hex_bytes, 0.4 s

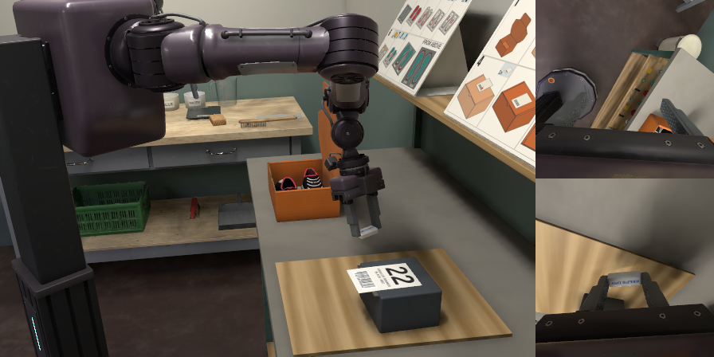R 189 517 999, 17 95 -26, 84 -1 54, 49. L -283 334 1497, 15 98 12, 85 -19 49, 110. Base. Camera 1449, -2 37 93, 100 5 0

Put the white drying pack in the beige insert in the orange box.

CB567B5288B38249EBA5B804800802800800800000800800800
